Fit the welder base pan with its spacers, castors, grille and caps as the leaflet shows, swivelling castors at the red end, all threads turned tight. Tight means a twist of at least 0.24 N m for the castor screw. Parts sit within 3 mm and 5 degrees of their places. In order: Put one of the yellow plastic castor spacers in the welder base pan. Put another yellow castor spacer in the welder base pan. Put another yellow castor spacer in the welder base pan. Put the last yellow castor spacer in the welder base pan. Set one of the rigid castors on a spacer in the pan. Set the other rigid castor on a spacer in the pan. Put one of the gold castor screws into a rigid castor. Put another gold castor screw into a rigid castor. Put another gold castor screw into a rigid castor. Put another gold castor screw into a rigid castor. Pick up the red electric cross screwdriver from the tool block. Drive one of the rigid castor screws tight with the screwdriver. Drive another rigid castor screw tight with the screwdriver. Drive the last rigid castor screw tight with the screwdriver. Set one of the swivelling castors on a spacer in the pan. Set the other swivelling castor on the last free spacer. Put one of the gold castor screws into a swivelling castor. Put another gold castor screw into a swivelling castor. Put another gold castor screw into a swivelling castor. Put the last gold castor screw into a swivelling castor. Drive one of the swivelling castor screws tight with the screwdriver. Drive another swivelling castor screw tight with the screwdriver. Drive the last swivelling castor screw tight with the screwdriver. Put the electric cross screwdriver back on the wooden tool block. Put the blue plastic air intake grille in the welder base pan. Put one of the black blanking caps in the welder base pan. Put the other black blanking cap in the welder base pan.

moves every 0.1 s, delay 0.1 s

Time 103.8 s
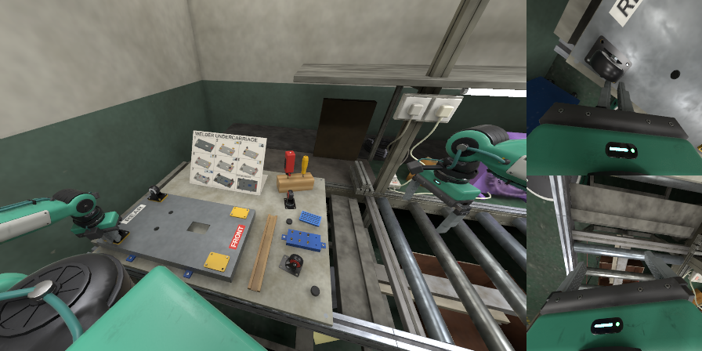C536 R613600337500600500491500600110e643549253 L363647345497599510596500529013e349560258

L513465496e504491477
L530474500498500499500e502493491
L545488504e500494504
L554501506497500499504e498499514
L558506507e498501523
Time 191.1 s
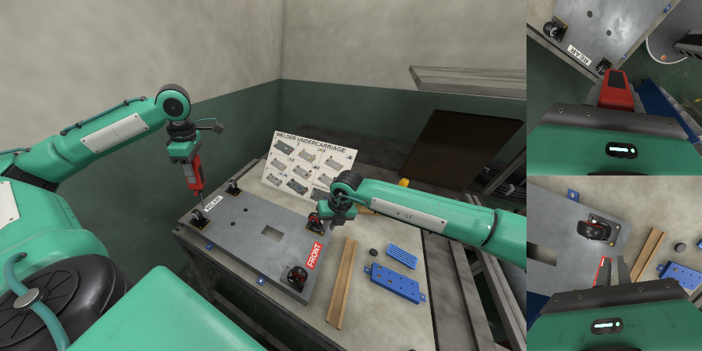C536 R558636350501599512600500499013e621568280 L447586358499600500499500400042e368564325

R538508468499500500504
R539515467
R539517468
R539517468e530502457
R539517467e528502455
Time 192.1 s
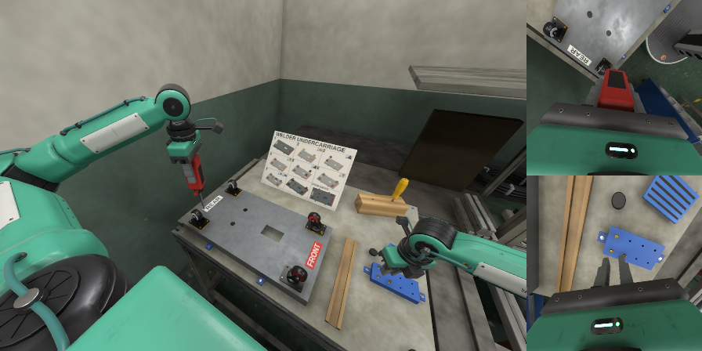C536 R598647316500599511600500499017e649570240 L447586358499600501499501400042e367564326

R509505493
hold
hold
R500509503500501501500
R500517503
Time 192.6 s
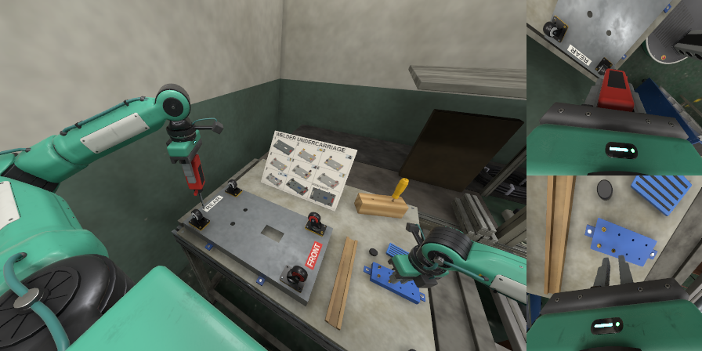C536 R602649312501599511600500499017e652571234 L447586359499600501499500400042e367564326

R499522503
R499520503
R499513503
R500506502
hold
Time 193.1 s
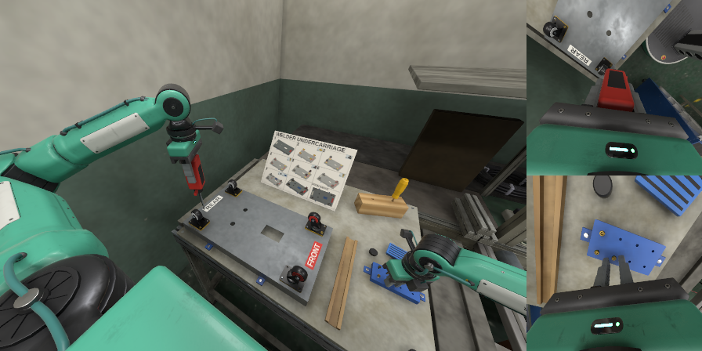C536 R602657314500599511600501498017e651575235 L447586359499600501499500400042e367564326

R500501501499500500483
hold
hold
hold
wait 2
R500488501
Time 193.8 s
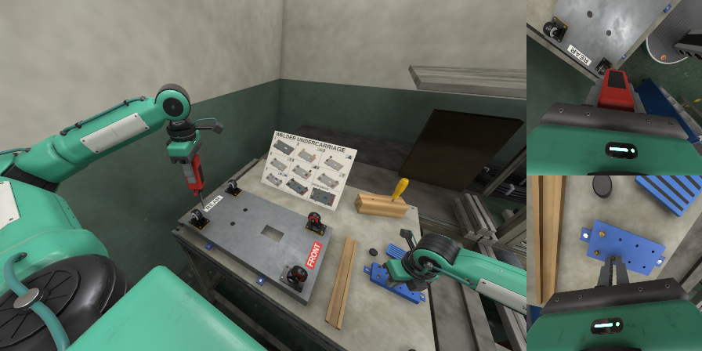C536 R602657314500599510600500498008e651575235 L447586359499600501499501400042e367564326

R497475501
R484468499e501483500
R469470496e498484508
R455475495e495488516
R448483494500500500500e492494522
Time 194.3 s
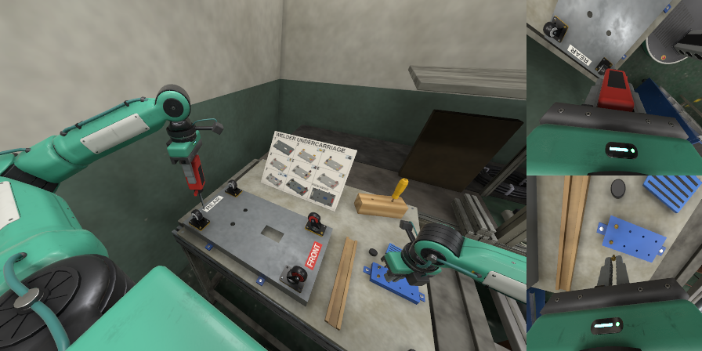C536 R594644312500599511600500498008e651570237 L447586359499600501499501400042e367564326

R445488494e489498527
R445488494e486496531
R445488493 Le501500501
R445488493
R444487493
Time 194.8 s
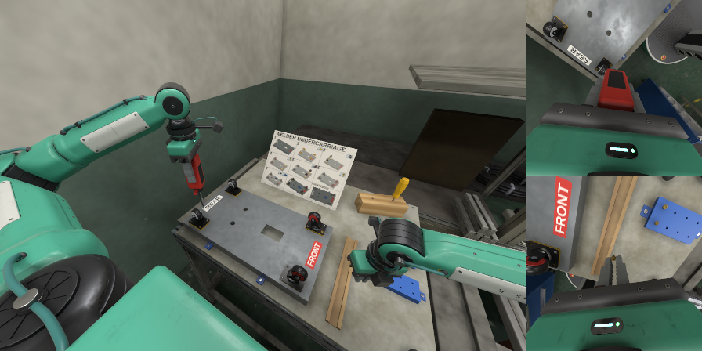C536 R565637308500599511600500498008e643567253 L447586359499600501499500400042e368564326

R444488493
R445488493
R445490493
R449498495
R456510498
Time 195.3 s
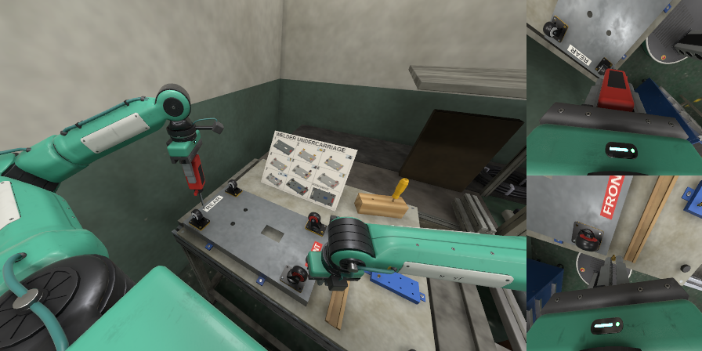C536 R537631303500599511600500498008e628566274 L447586358498600501499501400042e368564326

R475524502
R491532504
R500532505
R501525505e500510499
R500515503
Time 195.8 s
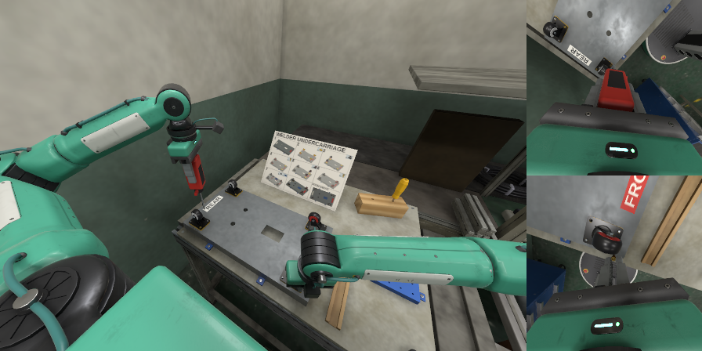C536 R528643304500599510600500498008e618574283 L448586358498600501499501400042e368564326

R499505502
hold
hold
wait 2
R500502502
R500504502
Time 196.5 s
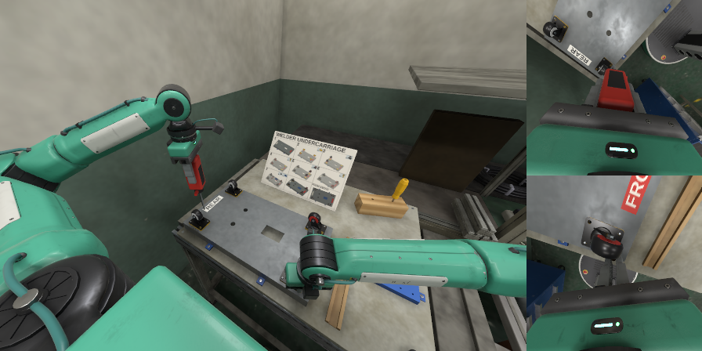C536 R528645304500599510600500498008e617575283 L447586358499600501499500400042e368564326

R499506503
R499507504
R499507503
R500507502
R500507501
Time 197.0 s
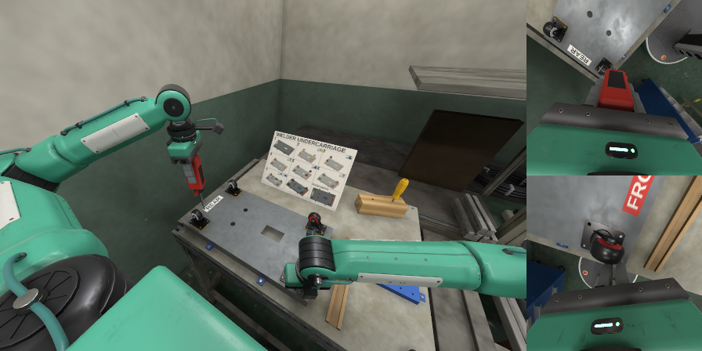C536 R528648305500599510600500498008e617576283 L447586358499600501499501400042e368564326

R500507501
R499507501
R499507501
R500507501
R500507501
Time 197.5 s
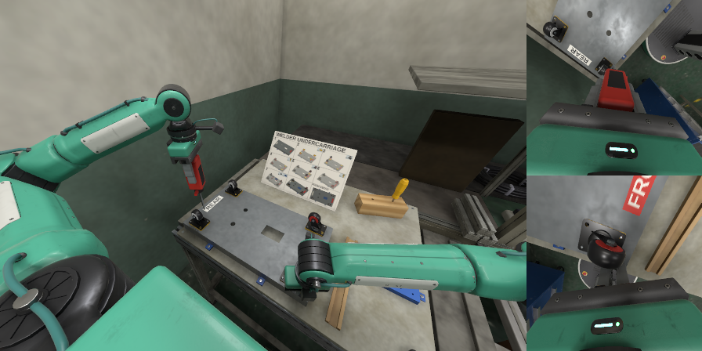C536 R528651305500599510600500498008e616578283 L447586358499600501499501400042e368564326

R500501501
hold
hold
hold
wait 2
R500501501500500500510
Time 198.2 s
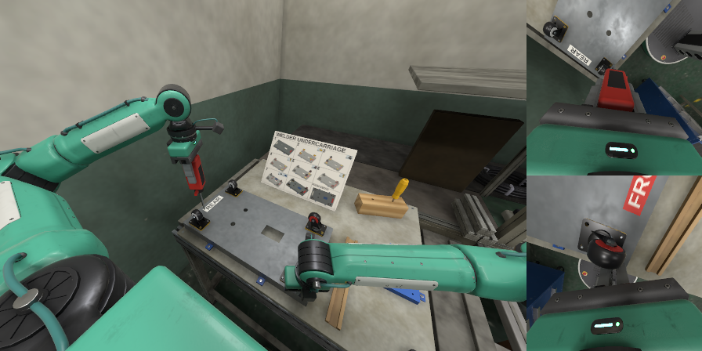C536 R528651305500599511600500498008e617579283 L448586358499600501499500400042e368564326

R500501501500500500505
hold
hold
R500498501
R500488500
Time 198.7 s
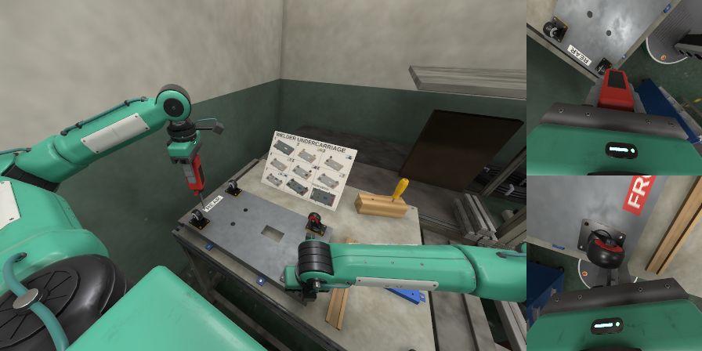C536 R528651305500599511600500498013e617579283 L447586358499600501499501400042e368564326

R500476498
R500465496
R502459496
R512458499497500500500
R524465504495500500500
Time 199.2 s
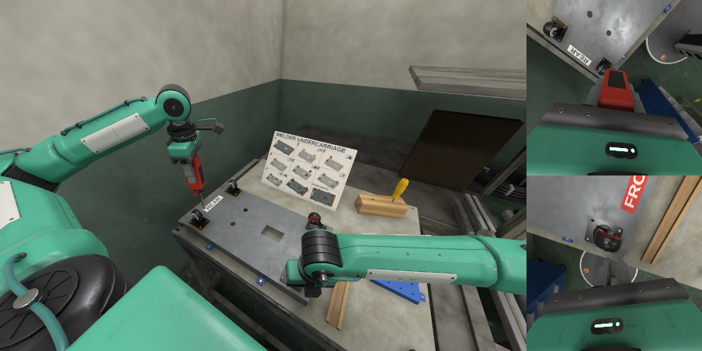C536 R528637303500599511600500498013e618571282 L447586358499600501499500400042e368564326

R539483512495500500500
R547502517496500500504e530496470
R552512520496500500500e528501469
R551513521496500500500
R551514520496500499500
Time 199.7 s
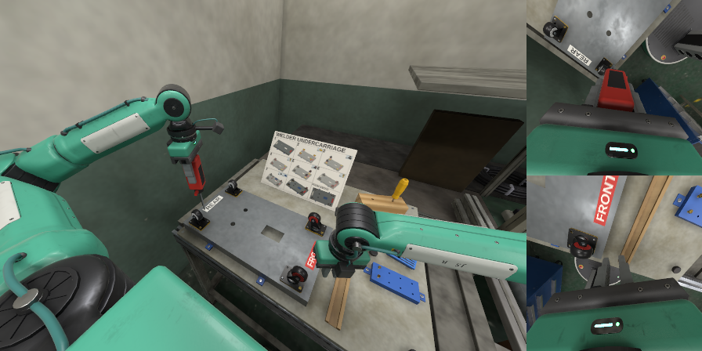C536 R548630309499600504600501498017e631566270 L447586358499600501499500400042e368564326

R551514520496500499500
R551513520496500500500
R551513521497500500500
R551513521497500499500
R550514520496500499500
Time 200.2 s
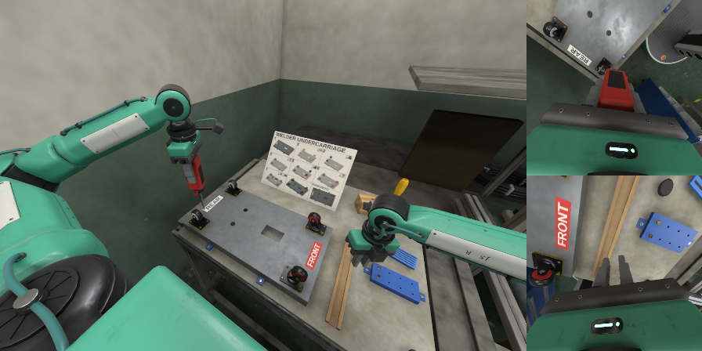C536 R574636319499600497600501498017e640569259 L447586358499600501499501400042e368564326

R550515520496500500500
R547517518497500500500
R534523512497500499500e502506496
R519526505e500508499
R506517502e500506499
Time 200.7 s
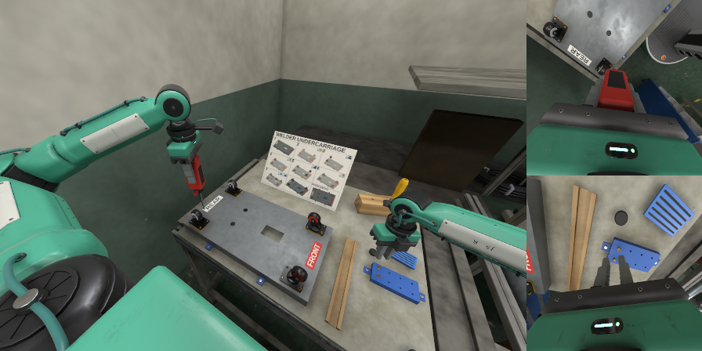C536 R597643328499600491600501498017e642572255 L447586358499600501499501400042e367564325

R501506501500500500500e501502498
hold
hold
R500509501
R500517499
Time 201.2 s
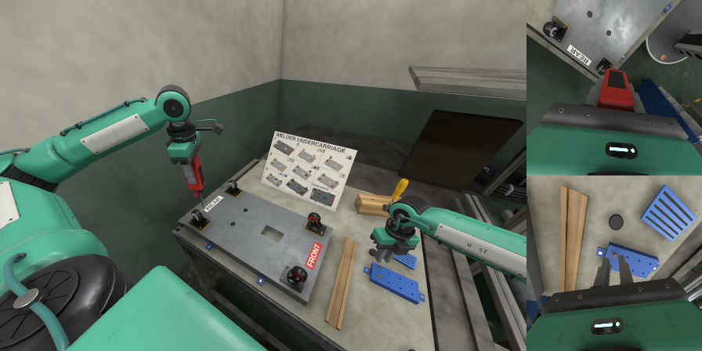C536 R600649328500599489600500499017e642574256 L447587358499600501499501400042e367564325

R499522498
R499521499
R499513500
hold
R499501501
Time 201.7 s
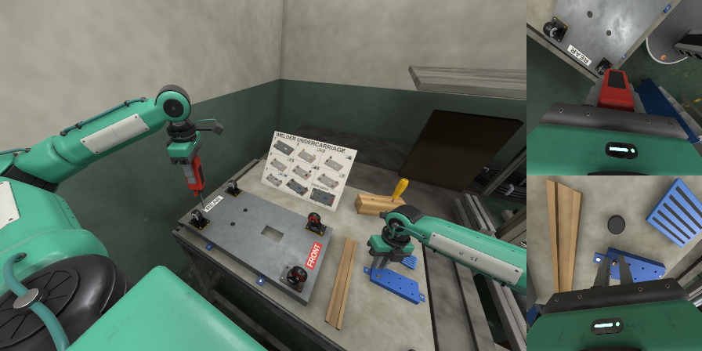C536 R600658327500599489600500498017e641578256 L447587358499600501499500400042e367564325

R500501501500500500483
hold
hold
hold
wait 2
R500489501
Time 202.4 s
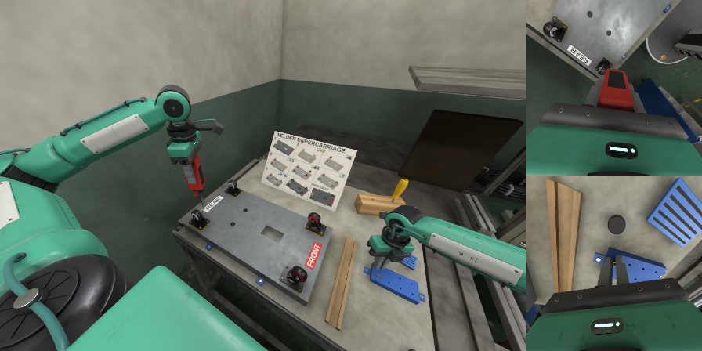C536 R600658327500599490600500499008e641578255 L447587358499600501499501400042e367564325

R498475503
R490465512
R480462521
R470466530
R465471536
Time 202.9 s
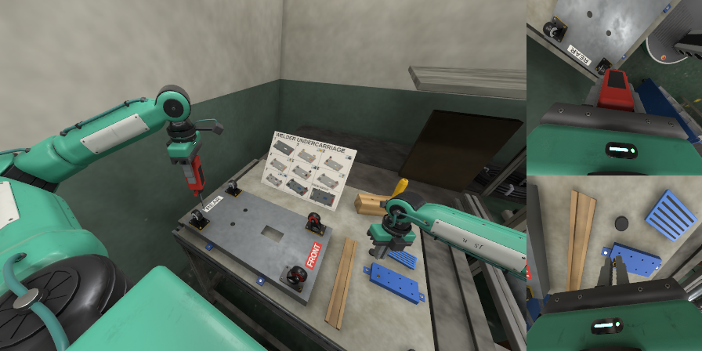C536 R596645331500599490600500499008e640573259 L447586358499600501499501400042e367564326

R464476537
R463475538e470485535
R463477537
R462478538
R462483539
